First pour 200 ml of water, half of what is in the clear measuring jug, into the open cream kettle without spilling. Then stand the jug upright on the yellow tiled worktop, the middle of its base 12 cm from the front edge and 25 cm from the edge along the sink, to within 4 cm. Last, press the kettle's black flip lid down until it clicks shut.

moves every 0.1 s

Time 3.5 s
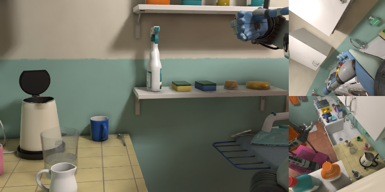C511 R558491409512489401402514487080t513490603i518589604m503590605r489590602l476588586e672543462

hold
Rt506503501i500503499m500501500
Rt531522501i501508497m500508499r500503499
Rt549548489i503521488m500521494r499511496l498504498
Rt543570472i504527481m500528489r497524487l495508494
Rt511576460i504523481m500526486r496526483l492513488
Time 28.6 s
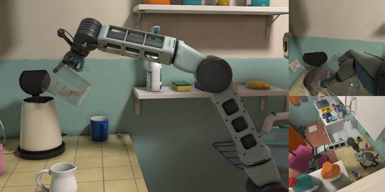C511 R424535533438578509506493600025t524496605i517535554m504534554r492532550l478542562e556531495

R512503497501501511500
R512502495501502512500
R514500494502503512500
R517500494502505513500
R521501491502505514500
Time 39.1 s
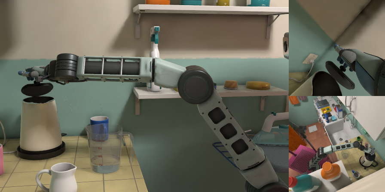C511 R398551532453579540442438553000t554580567i519567588m504571593r489565588l473558576e541540493

R511521481
R509520485r500501500
R506516490
R504513493
R503509497
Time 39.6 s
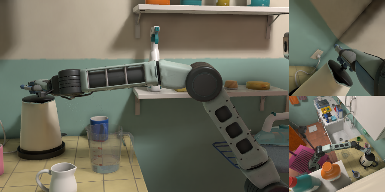C511 R401562525453579540442438553000t554580567i519567588m504571593r489565589l473558576e545537489

R503508498
R502507498
R502505498
R501504499
hold
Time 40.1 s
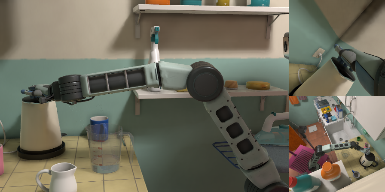C511 R402566523453579540442438553000t554580567i519567588m504571593r489566588l473558576e546537488

R501500501r500500501
hold
hold
R501496501r499500501
R501491501
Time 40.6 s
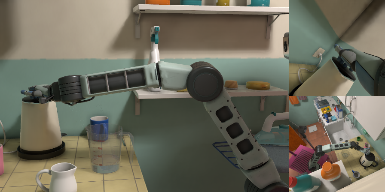C511 R402566523453579540442438553000t554580567i519567588m504571593r489565589l473558576e545537488

R502483501
R504476500
R512474497r500501499
R521477494
R531480492
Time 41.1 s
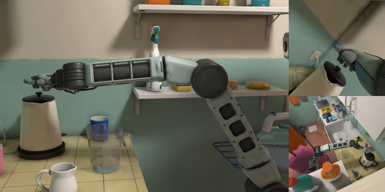C511 R405556523453579540442438553000t554580567i519567588m504571593r488566589l473558576e550534489

R538483491
R540485491
R539486491
R540485491
R541484490
